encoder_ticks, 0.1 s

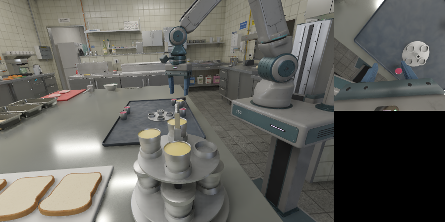R joints 17 16 -1 118 1 46 -54, 457 -132 1010, 0 1 -100, 56 -83 0, 64. Torso joints 546. Camera 728 522 1170, -29 -90 -33, -95 32 -5
2246,2232,2032,3392,2061,2568,1437,64,546

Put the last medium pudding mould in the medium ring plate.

2321,2244,2018,3406,2064,2539,1318,64,546
